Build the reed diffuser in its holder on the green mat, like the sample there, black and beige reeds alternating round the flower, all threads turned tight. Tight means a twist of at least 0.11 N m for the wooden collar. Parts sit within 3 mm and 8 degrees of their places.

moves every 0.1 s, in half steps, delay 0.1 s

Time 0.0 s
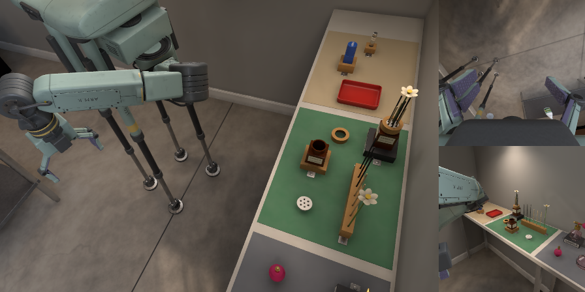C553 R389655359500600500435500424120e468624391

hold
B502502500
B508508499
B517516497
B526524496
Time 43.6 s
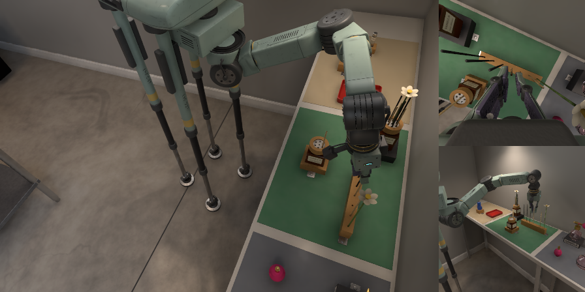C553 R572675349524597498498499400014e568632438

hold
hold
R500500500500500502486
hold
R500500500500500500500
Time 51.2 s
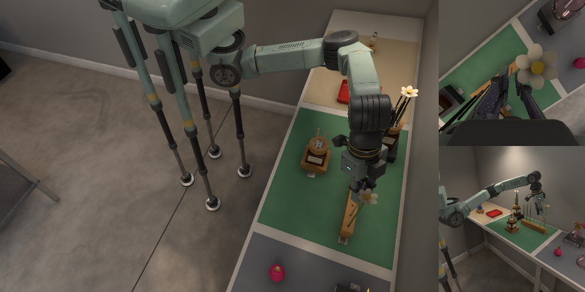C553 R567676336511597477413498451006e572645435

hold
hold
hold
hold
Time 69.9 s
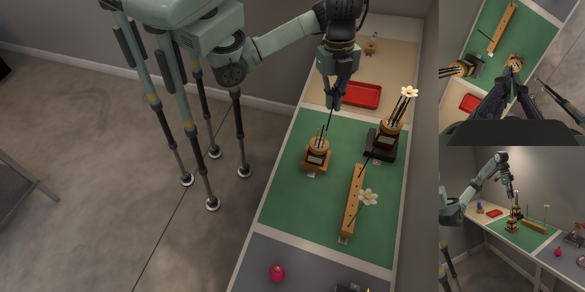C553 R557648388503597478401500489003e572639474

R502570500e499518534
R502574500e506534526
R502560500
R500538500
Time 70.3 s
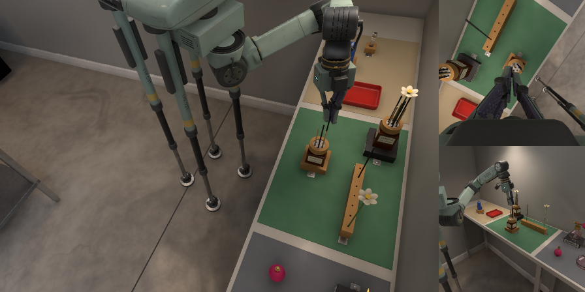C553 R557662388503597478401500489003e571642480

R500518500
R500506500
hold
hold
R500500500500500500510
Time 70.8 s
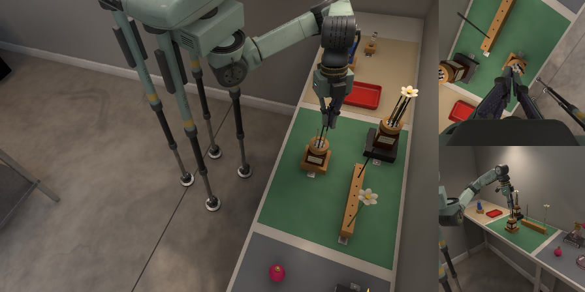C553 R557666388503597478401500489003e572645481

R500500500500500500508
hold
hold
hold
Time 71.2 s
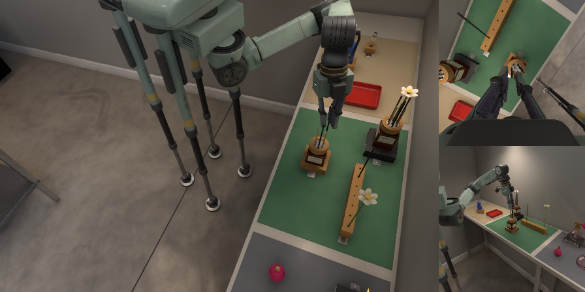C553 R557666388503597478401500489014e572645481

hold
hold
hold
hold
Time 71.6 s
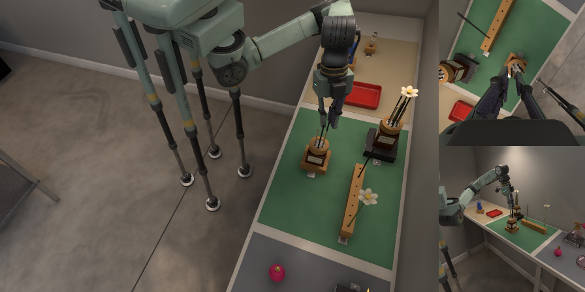C553 R557666388503597478401500489014e572645481

R500478500500496500500
R500454500500492500500
R500432500500488500500
R502428498500482500500
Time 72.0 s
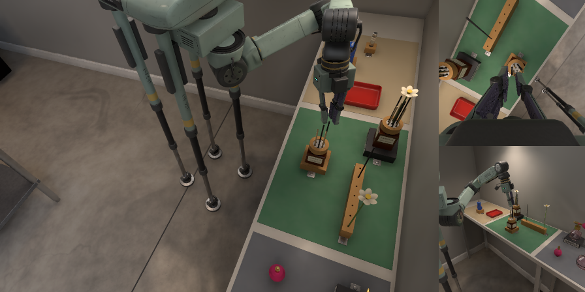C553 R557660388503597478401500485014e572643480

R515444485500474500500
R530472468500464502500
R546506448500452502500
R559532435500444502500e493472460
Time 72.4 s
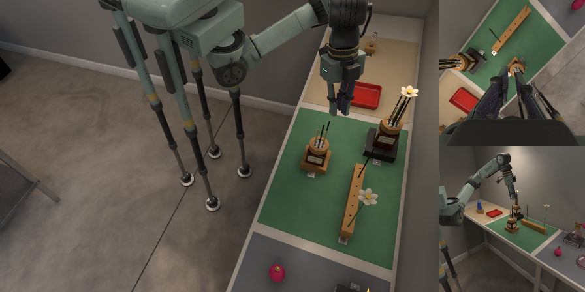C553 R562651382508598479408499460014e569632474

R565544429500438500500e494474452
R565546431500440500500
R554548442498452500500
R543552456498466498500
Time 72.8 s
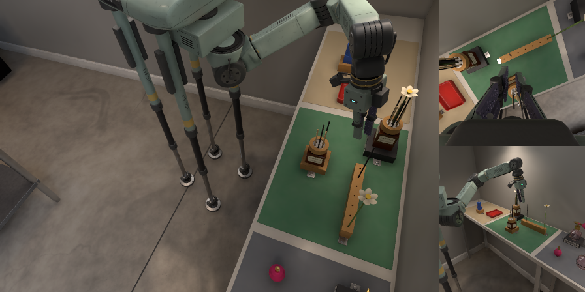C553 R574659370514598484429499430014e568628466

R526548474498482498500
R513538487
R506522494500498500500
hold
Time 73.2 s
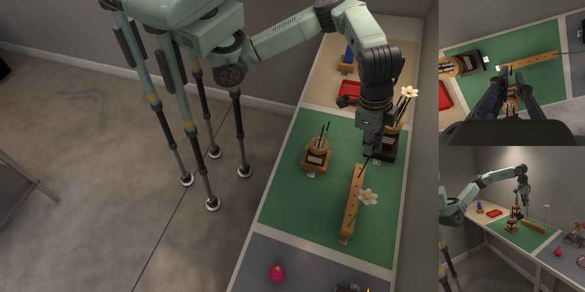C553 R579668365516598486438498422014e570631461

hold
hold
R500500502498500500486
hold
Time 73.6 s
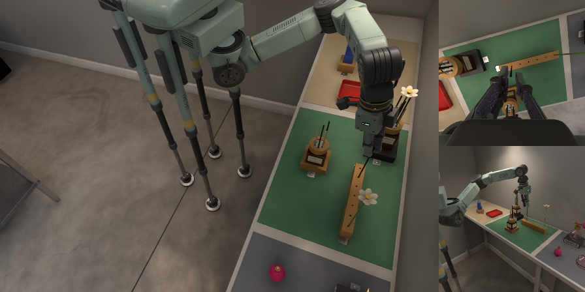C553 R579668364516598486438499422014e570631460

R500500500500500500500
hold
hold
hold
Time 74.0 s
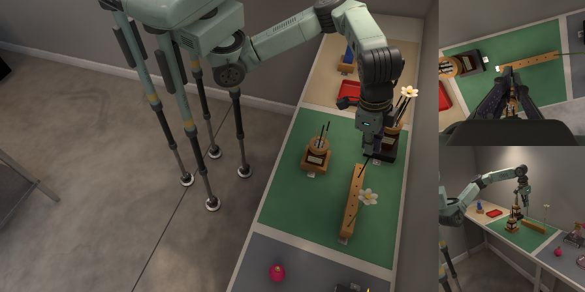C553 R579668364516598486438498422003e570631461

hold
hold
R500496500
R500476500
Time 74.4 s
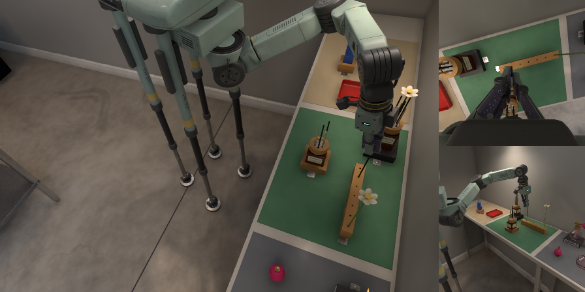C553 R579668364516598486438498422003e570631461

R500452500
R500428502
R498416506
R486424521500496498500
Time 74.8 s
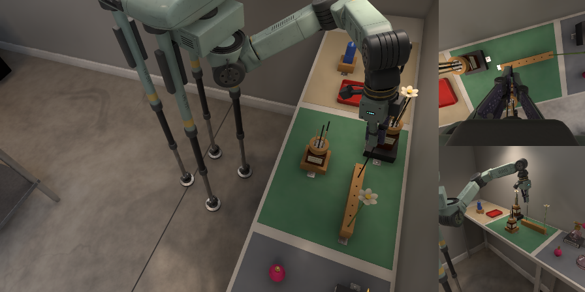C553 R579657365516598485438498422003e568627459

R471438540500492498500e493488515
R455452564502486498500e497496536
R446464579502482500500
R439470587502480500500
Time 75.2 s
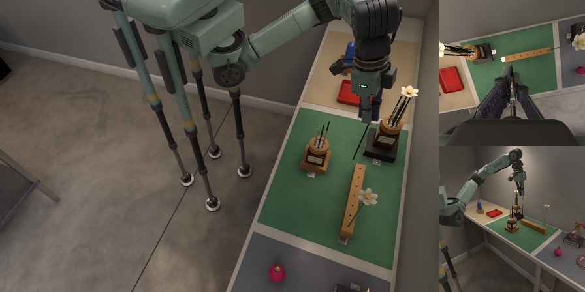C553 R572645374518597486444499417003e566624463

R437472585502482502500
R432476574502482502500
R430482556502484502500
R432490527502486500500
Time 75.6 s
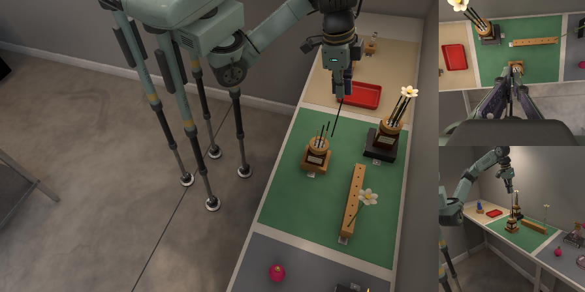C553 R559639390520597489455499411003e562620476

R444500500502490502500
R470504480
R496504476
R507502483
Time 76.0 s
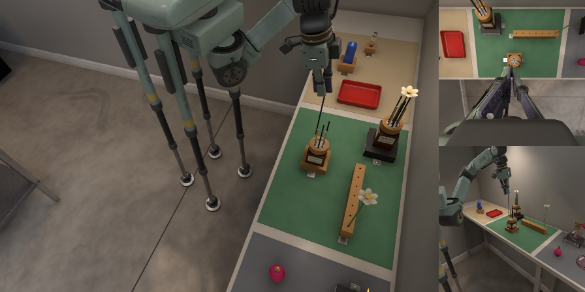C553 R549638390520598491460500408003e558615476

hold
hold
hold
R500510500
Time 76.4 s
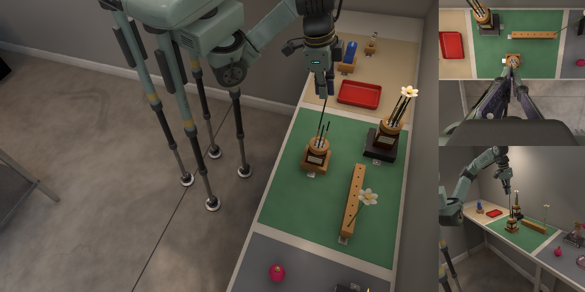C553 R550639389520598491460500408003e559615474

R500520500
R500530500
R500534500
R500538500e505510512
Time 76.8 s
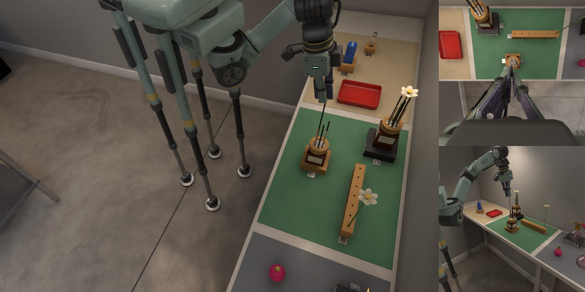C553 R550644389520598491460500408003e560618475

R500542500
R500554502
R500568500
R502570500
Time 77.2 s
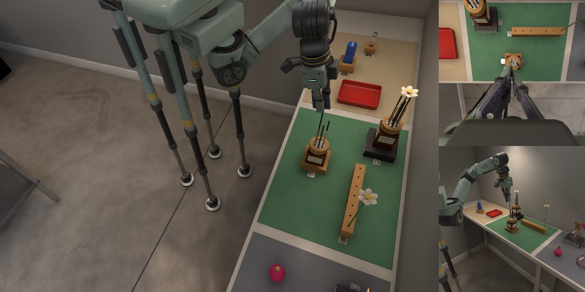C553 R550653389520598491460500408003e561620477

R500562500
R500546502
R500528500
R500514500
